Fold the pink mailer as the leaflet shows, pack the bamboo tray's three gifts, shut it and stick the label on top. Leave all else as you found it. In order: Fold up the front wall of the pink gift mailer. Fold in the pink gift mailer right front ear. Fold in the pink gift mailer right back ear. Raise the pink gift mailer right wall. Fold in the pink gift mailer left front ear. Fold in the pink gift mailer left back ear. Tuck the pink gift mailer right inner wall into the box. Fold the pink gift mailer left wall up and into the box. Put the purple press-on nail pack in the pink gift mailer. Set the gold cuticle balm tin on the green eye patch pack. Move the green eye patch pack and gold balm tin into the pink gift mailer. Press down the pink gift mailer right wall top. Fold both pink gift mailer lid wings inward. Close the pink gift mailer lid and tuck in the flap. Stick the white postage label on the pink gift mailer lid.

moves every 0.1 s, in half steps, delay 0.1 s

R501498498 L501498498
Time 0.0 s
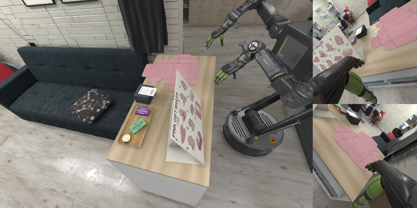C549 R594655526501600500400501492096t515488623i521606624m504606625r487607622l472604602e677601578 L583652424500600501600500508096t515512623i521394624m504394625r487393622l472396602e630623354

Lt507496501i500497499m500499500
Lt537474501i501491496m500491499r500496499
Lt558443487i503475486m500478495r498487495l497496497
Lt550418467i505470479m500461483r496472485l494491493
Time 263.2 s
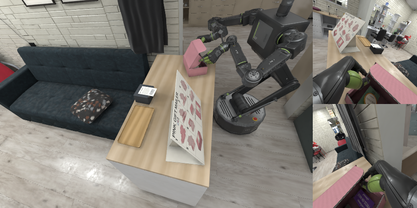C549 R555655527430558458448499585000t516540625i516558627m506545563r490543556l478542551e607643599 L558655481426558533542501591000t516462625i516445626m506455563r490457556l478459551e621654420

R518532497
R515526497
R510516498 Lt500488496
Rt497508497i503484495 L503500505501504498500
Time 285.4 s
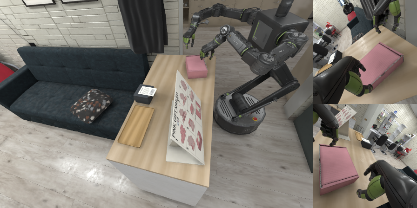C549 R546652537495598479428482433029t515515625i515576626m506543574r490540566l479539560e617620618 L568652483502600503597499476028t515483625i515423625m506457574r490459566l479461560e623623408

R551442573505498515500t500506499i501493499m500500498r500500498l500500498e565482553 L530482401506534511500e594510412
R549444566505498512500t500501500i500501500m500501500r500500499l500500499 L531480403505534512500
R531464540502498507500m500500501 L531480403505534512500
Rr500500501l500500501 L530482401506534511500
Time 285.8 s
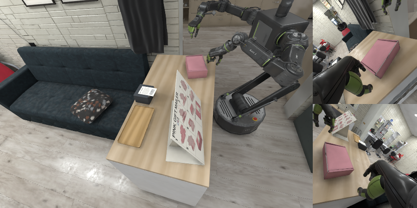C549 R556640553484597483431476432022t515520624i516571625m506543573r490540565l479539559e632617631 L574648462493599508587510452028t515483625i515423625m506457574r490459566l479461560e644626389

Ri500501500 L527482399508534512500
R500500497501500498500 L525482407507532514500
L517486443503522508500
L509494484
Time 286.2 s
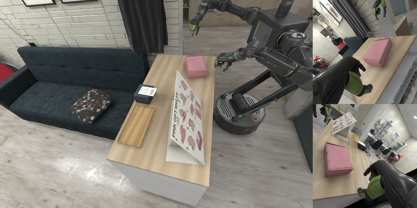C549 R557639554483597483431476431026t515518625i515575625m506543575r490540566l478539560e633617632 L581644439484597516570522432028t515483625i515423625m506457574r490459566l479461560e665628380

L503498503
hold
hold
hold
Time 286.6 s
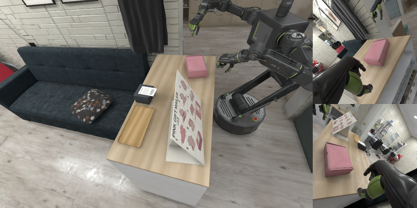C549 R557639554483597483431476431026t515518625i515575625m506543575r490540566l478539560e633617632 L581643438485598516569522431028t515483625i515423625m506457574r490459566l479461560e665628380

R503498500
L504498501
hold
hold
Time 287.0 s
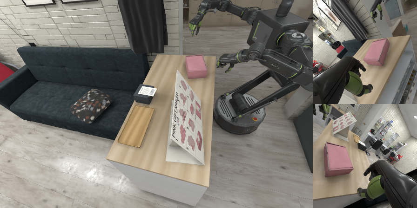C549 R558639554483597483431476431026t515518625i515575625m506543575r490540566l478539560e633617632 L581643438485598516569522431028t515483625i515423625m506457574r490459566l479461560e665628380

hold
B502502504
B509508515
B519517530
B528526545
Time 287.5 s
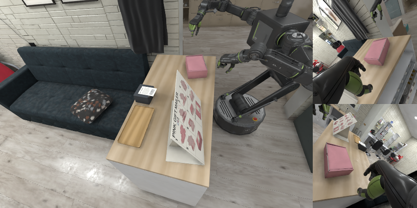C549 R556638551483597482432476430026t515518625i515575625m506543575r490540566l478539560e629617629 L582643436484598515570522432028t515483625i515423625m506457574r490459566l479461560e666628378

B535533557
B540538564
B541540568
B540539568
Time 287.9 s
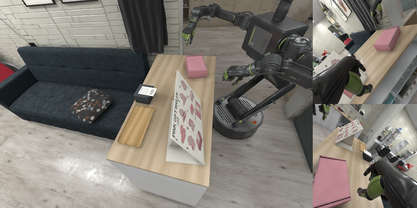C549 R535639506487597480447476419026t515518625i515575625m506543575r490540566l478539560e589617592 L583644397482598512582522446028t515483625i515423625m506457574r490459566l479461560e680628355

B537536563
B533531554
B526525543
B518516529
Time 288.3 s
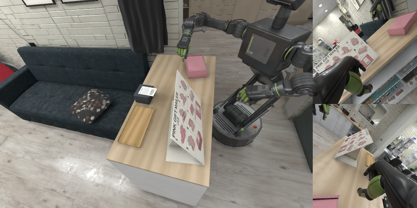C549 R526639465491597479461477411026t515518625i515575625m506543575r490540566l478539560e568617565 L591644366480598509589522461028t515483625i515423625m506457574r490459566l479461560e691627343

B508507514
hold
hold
hold
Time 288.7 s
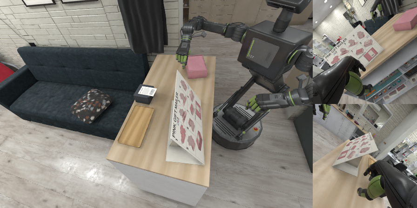C549 R525638452492597478466476409026t515518625i515575625m506543575r490540566l478539560e561617554 L595643356480598508591522466028t515483625i515423625m506457574r490459566l479461560e696627338

hold
hold
hold
hold
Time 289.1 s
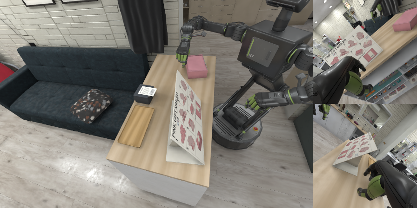C549 R524639451492597478466476409026t515518625i515575625m506543575r490540566l478539560e561617553 L595644356480598508591522466028t515483625i515423625m506457574r490459566l479461560e695628338

hold
hold
hold
R500500500502498501500
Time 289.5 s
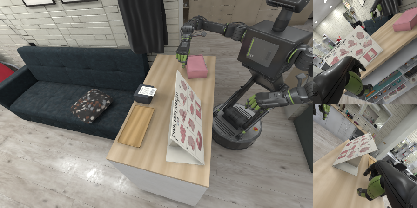C549 R525639452492597478466476409026t515518625i515575625m506543575r490540566l478539560e561617553 L595643356480598508591522466028t515483625i515423625m506457574r490459566l479461560e696628338

R498506499506494508500
R493516499513490519500
R487524497520482528500
R483530496528474535500e490488481
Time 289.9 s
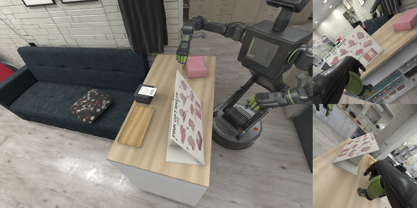C549 R523641451486597482472479407026t515518625i515575625m506543575r490540566l478539560e560617552 L595643356480598508591522466028t515483625i515423625m506457574r490459566l479461560e696628338

R476534497536468544500e488482474
R470534498542462552500e488480471
R466534497547456556500e486480464
R460528497554450560500e486482461
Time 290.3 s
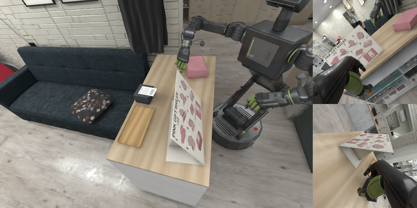C549 R517648451457590500499499400026t515518625i515575625m506543575r490540566l478539560e558614547 L595643356480598508591522466028t515483625i515423625m506457574r490459566l479461560e696628338

R460522497558448561500e486484458
R459516496561446561500e489480461
R458506493564444561500e490476457
R461500493565446556500e493476459
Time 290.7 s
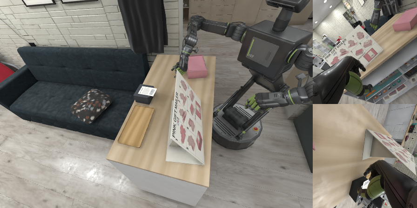C549 R505652450416554507528554421026t515518625i515575625m506543575r490540566l478539560e554609536 L595643356480598508591522466028t515483625i515423625m506457574r490459566l479461560e696628338

R465494491565448553500e494478461
R471488488562452548500e496478465
R476486488555460540500
R481486489549466535500
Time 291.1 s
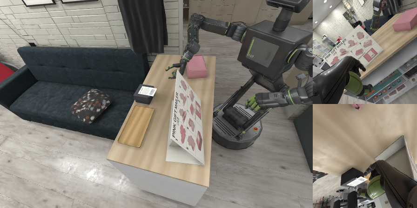C549 R497650447403521491523589461026t515518625i515575625m506543575r490540566l478539560e554605530 L595643356480598508591522466028t515483625i515423625m506457574r490459566l479461560e696628338

R487488491540474527500
R491490495530480521500
R494492498518488513500
hold
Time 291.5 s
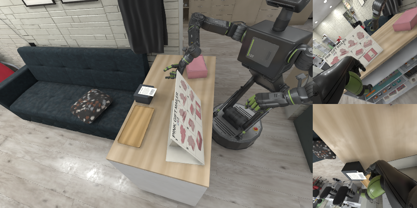C549 R494647444404506474507600495026t515518625i515575625m506543575r490540566l478539560e553602525 L595644356480598508591522466028t515483625i515423625m506457574r490459566l479461560e696627338

R502498501502500501500
R503500503500500500500
hold
R500498503
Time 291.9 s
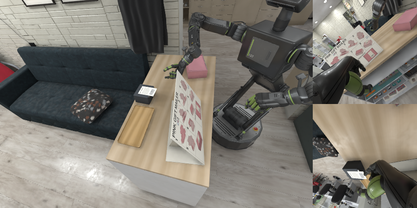C549 R493647443404504472505600498026t515518625i515575625m506543575r490540566l478539560e553602525 L595643356480598508591522466028t515483625i515423625m506457574r490459566l479461560e696627338

hold
R497506497
R483530483500498500500
R470550471
R465558467500496500500
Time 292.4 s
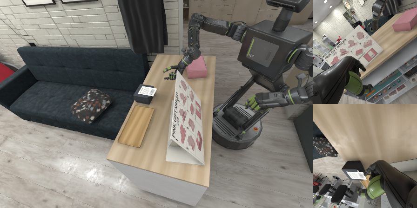C549 R492650441404504472505600498026t515518625i515575625m506543575r490540566l478539560e553603522 L595643356480598508591522466028t515483625i515423625m506457574r490459566l479461560e696627338

R466558466
R468560467500496500500
R472550471
R486526485e498514475
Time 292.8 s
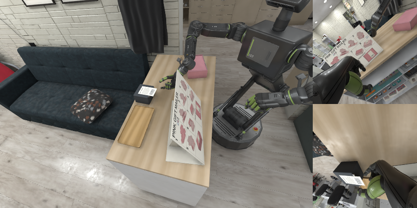C549 R484664433405504469505600499026t515518625i515575625m506543575r490540566l478539560e550612512 L595644356480598508591522466028t515483625i515423625m506457574r490459566l479461560e696627338

R497506497e501500490
hold
hold
hold
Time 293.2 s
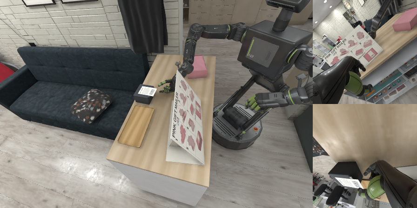C549 R482667431405504469505600499026t515518625i515575625m506543575r490540566l478539560e550613509 L595644356480598508591522466028t515483625i515423625m506457574r490459566l479461560e696628338

hold
R499498504
hold
hold
R487498500
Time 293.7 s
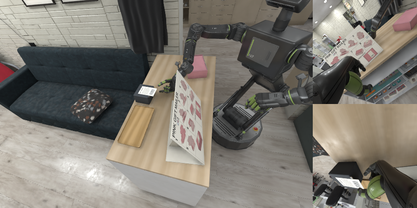C549 R481667431405504469505600499026t515518625i515575625m506543575r490540566l478539560e550613509 L595643356480598508591522466028t515483625i515423625m506457574r490459566l479461560e696628338

R474498493
R468500491
R469500489
R469500489
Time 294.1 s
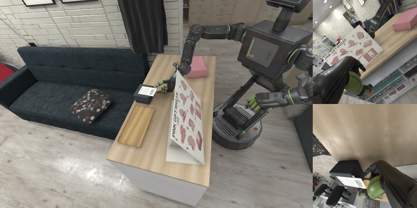C549 R477667430405504469505600499026t515518625i515575625m506543575r490540566l478539560e550615506 L595643356480598508591522466028t515483625i515423625m506457574r490459566l479461560e696628338

R472498492
R483498498
hold
R502498501
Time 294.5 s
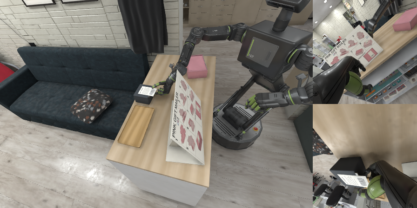C549 R471668427405505469505600499026t515518625i515575625m506543575r490540566l478539560e550617502 L595644356480598508591522466028t515483625i515423625m506457574r490459566l479461560e696628338

hold
Rt500506500i500495500
R503498503
Rt500506500i500495500
R503496503t500505500i500495500
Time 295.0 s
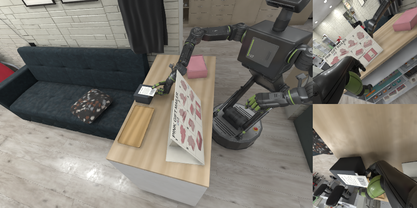C549 R471668427405505469505600499019t515523625i515571625m506543575r490540566l478539560e550617502 L595643356480598508591522466028t515483625i515423625m506457574r490459566l479461560e696628338

Rt500505500i500495500
Rt500505500i500495500
Rt500505500i500495500
Rt500505500i500495500
